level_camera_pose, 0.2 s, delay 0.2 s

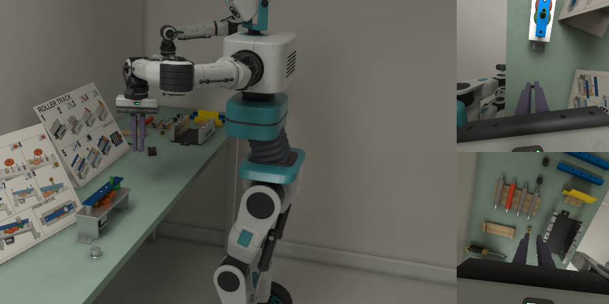R -241 535 2252, 0 100 0, 100 0 -7, 20. L -264 561 1597, 0 100 1, -100 0 -1, 10. Base. Camera 719, 1 33 94, 100 -4 0
R440634813500600500600500493020 L434640649500600501400500499010 B500500500

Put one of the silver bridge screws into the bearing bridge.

L429638627500600500405500470000
